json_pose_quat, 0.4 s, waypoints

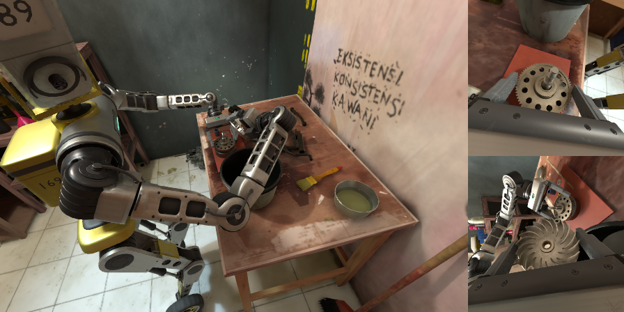R 473 -17 1014, -26 79 -55, 49 -38 -78, 106. L 456 142 853, -9 -75 -65, -99 12 0, 101. Base. Camera 212 -584 1474, 26 68 -69, 89 -44 -9
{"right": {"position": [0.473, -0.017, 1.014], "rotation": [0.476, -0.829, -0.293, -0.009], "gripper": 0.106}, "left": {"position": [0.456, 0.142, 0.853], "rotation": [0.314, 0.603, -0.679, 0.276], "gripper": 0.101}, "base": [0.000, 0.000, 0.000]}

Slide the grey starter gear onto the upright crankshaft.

{"right": {"gripper": 0.096}, "left": {"position": [0.455, 0.142, 0.842], "gripper": 0.091}}
